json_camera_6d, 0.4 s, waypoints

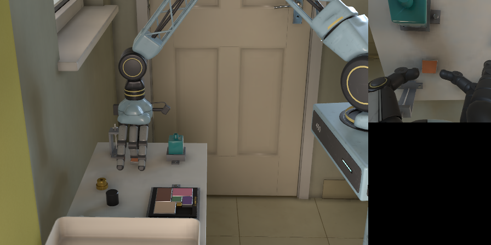R -142 89 1689, 1 93 37, -6 37 -93, 45, tips 0 -35 158, 30 124 157, 0 33 160, -30 125 156. Camera 796, -1 -91 -40
{"arm": {"position": [-0.142, 0.089, 1.689], "rotation": [0.998, 0.015, -0.062, -0.063, 0.371, -0.927], "gripper": 0.045, "thumb": [0.000, -0.035, 0.158], "index": [0.030, 0.124, 0.157], "middle": [0.000, 0.033, 0.160], "ring": [-0.030, 0.125, 0.156]}}

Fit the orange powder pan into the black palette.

{"arm": {"position": [-0.143, 0.096, 1.692], "rotation": [0.997, 0.017, -0.070, -0.071, 0.377, -0.924], "gripper": 0.045, "thumb": [0.000, -0.035, 0.158], "index": [0.030, 0.124, 0.157], "middle": [0.000, 0.033, 0.160], "ring": [-0.030, 0.124, 0.156]}}
